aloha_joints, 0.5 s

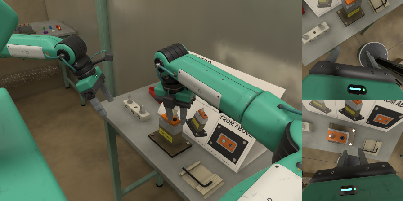R joints 97 5 -87 90 -92 94 64, 553 98 1013, 16 -1 -99, 35 -93 7, 34. L joints -34 98 46 140 -81 68 12, 411 289 1023, 30 -30 -91, -70 -72 1, 80. Torso joints 581. Base. Camera 125 -300 1442, 54 66 -53, 78 -63 0
[-0.592, 1.717, 0.809, 2.445, -1.417, 1.185, 0.216, 0.72, 1.697, 0.094, -1.514, 1.578, -1.611, 1.635, 1.118, 0.31, 0.581, 0.000, 0.000, 0.000]

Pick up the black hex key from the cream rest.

[-0.592, 1.717, 0.809, 2.444, -1.417, 1.185, 0.217, 0.72, 1.721, 0.161, -1.553, 1.739, -1.664, 1.603, 0.172, 0.38, 0.581, 0.000, 0.000, 0.000]
